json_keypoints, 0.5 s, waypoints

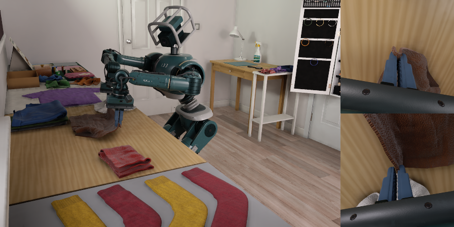R 448 47 867, 15 -3 -99, 97 -21 15, 5. L 509 388 881, 13 0 -99, 98 -15 12, 4. Base. Camera 899 1634 1337, -44 -85 -30, -89 46 1
{"right": {"points": [430.9, 51.1, 985.4, 436.5, 49.6, 864.9, 460.3, 44.5, 868.6]}, "left": {"points": [493.9, 388.5, 1000.3, 520.8, 386.2, 882.8, 497.0, 389.8, 879.7]}, "base": [0.0, 0.0, 0.000]}

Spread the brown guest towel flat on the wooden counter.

{"right": {"points": [433.3, 47.1, 1043.6, 449.2, 44.1, 924.0, 474.6, 40.0, 930.4]}, "left": {"points": [481.3, 389.5, 1036.0, 517.1, 385.7, 921.1, 497.8, 388.7, 916.7]}}
